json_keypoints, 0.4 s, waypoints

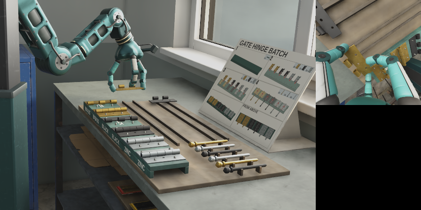R 381 -341 93, -30 -15 -94, -81 57 16, 68, tips 0 -62 152, 2 1 139, -55 32 152. Base. Camera -1247 -491 476, 96 3 -26, 5 -100 5
{"arm": {"points": [416.9, -322.3, 206.4, 416.5, -366.0, 86.2, 345.3, -315.5, 100.6], "thumb": [0.0, -61.7, 151.8], "index": [1.6, 0.9, 139.2], "middle": [-55.5, 32.0, 151.7]}, "base": [0.0, 0.0, 0.000]}

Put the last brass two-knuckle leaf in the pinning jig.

{"arm": {"points": [344.8, -280.5, 208.1, 337.4, -319.0, 88.9, 278.6, -276.8, 101.5], "thumb": [0.0, -19.1, 144.0], "index": [2.1, 1.2, 139.5], "middle": [-1.4, 3.5, 135.7]}}
